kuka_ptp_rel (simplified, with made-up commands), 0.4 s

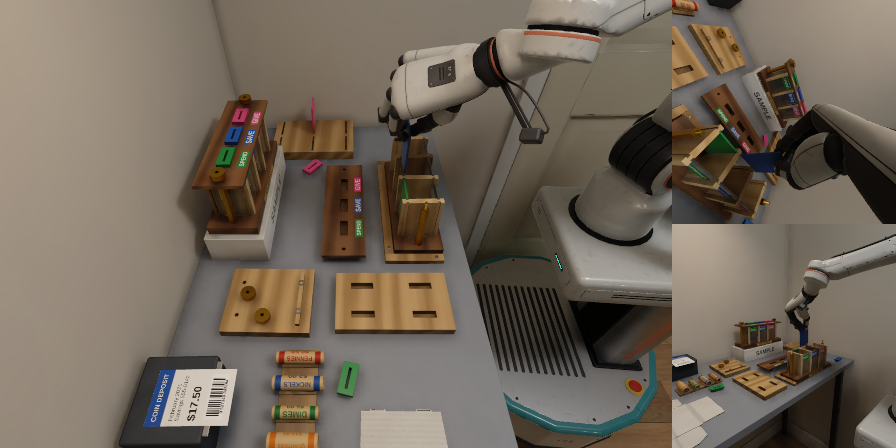R joints -24 -14 120 -69 61 16, 544 29 223, 10 -57 -82, 99 11 4, 0, tips 21 55 176, 33 75 177, 9 75 177, -14 60 81, -30 55 76. Torso joints 377. Base. Camera 609 644 620, 9 -67 -73, -99 -10 -3

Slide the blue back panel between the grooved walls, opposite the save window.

PTP_REL {A1 -0.05, A2 0.39, A3 0.99, A4 -0.61, A5 -0.95, A6 1.75}
